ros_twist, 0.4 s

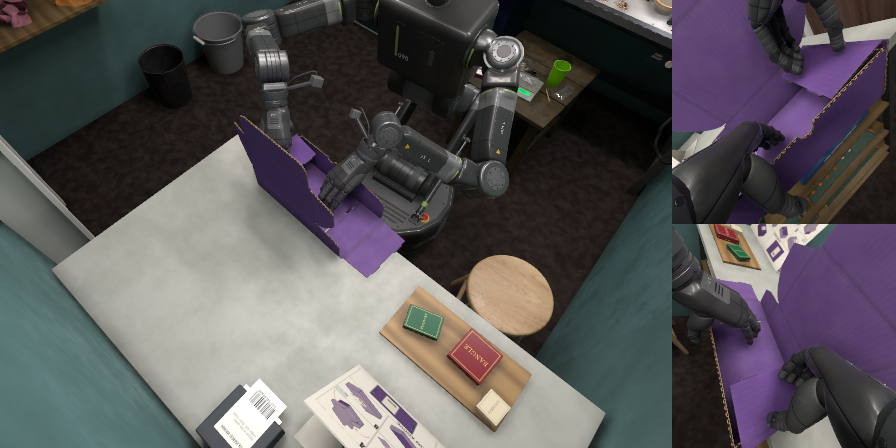R 584 -79 949, -13 1 -99, 82 56 -10, 48, tips 13 9 125, 21 72 126, 4 72 125, -12 72 121, -28 75 109. L 554 68 874, 5 -1 -100, -94 34 -5, 91, tips 16 4 124, 21 -101 125, 4 -102 125, -13 -102 122, -28 -101 104. Base. Camera 1083 430 1804, -41 -29 -86, -61 80 2

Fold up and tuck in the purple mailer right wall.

right_twist: {linear: {x: -0.004, y: -0.013, z: 0.000}, angular: {x: -0.25, y: 0.12, z: 0.62}}
right_gripper: {position: 0.036}
right_thumb: {thumb_x: 0.008, thumb_y: 0.045, thumb_z: -0.006}
right_index: {index_x: 0.000, index_y: -0.015, index_z: -0.005}
right_middle: {middle_x: 0.001, middle_y: -0.005, middle_z: -0.003}
right_ring: {ring_x: 0.000, ring_y: 0.008, ring_z: 0.000}
right_little: {little_x: 0.000, little_y: 0.004, little_z: 0.000}
left_twist: {linear: {x: 0.000, y: 0.000, z: 0.000}, angular: {x: 0.00, y: 0.00, z: 0.00}}
left_gripper: {position: 0.089}
left_thumb: {thumb_x: 0.003, thumb_y: 0.000, thumb_z: 0.000}
left_index: {index_x: 0.000, index_y: 0.000, index_z: 0.000}
left_middle: {middle_x: 0.000, middle_y: 0.000, middle_z: 0.000}
left_ring: {ring_x: 0.000, ring_y: 0.000, ring_z: 0.000}
left_little: {little_x: 0.000, little_y: 0.000, little_z: 0.000}
cmd_vel: {linear: {x: 0.000, y: 0.000}, angular: {z: 0.000}}
